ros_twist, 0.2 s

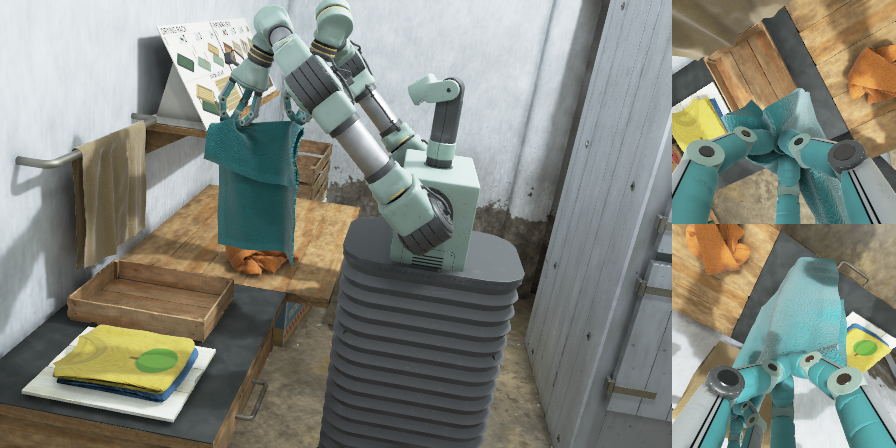R 364 13 1301, 25 0 -97, -1 100 0, 0, tips 0 -1 146, 5 6 148, -10 5 142. L 521 12 1276, 35 0 -94, 0 -100 0, 7, tips 0 3 146, 8 -12 145, -15 -4 143. Base. Camera 103 1456 1593, 9 -93 -35, -98 -14 11

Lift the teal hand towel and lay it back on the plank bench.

right_twist: {linear: {x: -0.001, y: -0.020, z: -0.001}, angular: {x: 0.02, y: -0.01, z: 0.00}}
right_gripper: {position: 0.031}
right_thumb: {thumb_x: 0.000, thumb_y: 0.000, thumb_z: 0.000}
right_index: {index_x: 0.000, index_y: 0.000, index_z: 0.000}
right_middle: {middle_x: 0.000, middle_y: 0.000, middle_z: 0.000}
left_twist: {linear: {x: 0.000, y: -0.019, z: 0.000}, angular: {x: 0.02, y: 0.00, z: 0.00}}
left_gripper: {position: 0.022}
left_thumb: {thumb_x: 0.000, thumb_y: 0.000, thumb_z: 0.000}
left_index: {index_x: 0.000, index_y: 0.000, index_z: 0.000}
left_middle: {middle_x: 0.000, middle_y: 0.000, middle_z: 0.000}
cmd_vel: {linear: {x: 0.067, y: 0.141}, angular: {z: 0.00}}
